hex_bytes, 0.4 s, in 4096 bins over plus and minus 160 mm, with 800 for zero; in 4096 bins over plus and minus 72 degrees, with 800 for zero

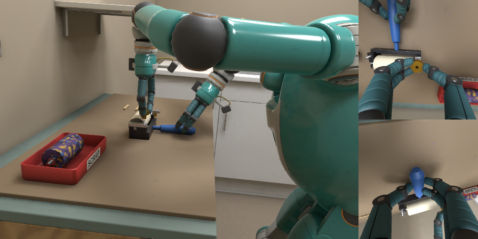R 28 275 853, -55 83 -13, -9 -21 -97, 18, tips 0 -19 145, 12 18 146, -12 14 145. L -80 215 794, 1 100 -1, -6 -1 -100, 17, tips 0 17 145, 12 -17 146, -12 -18 146. Base. Camera 309, 2 29 96, 100 -7 0

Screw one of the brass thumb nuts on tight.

800800800800800800F9A800800800800800800800800800800800800800800800FC8800800800800800800800800800800800800
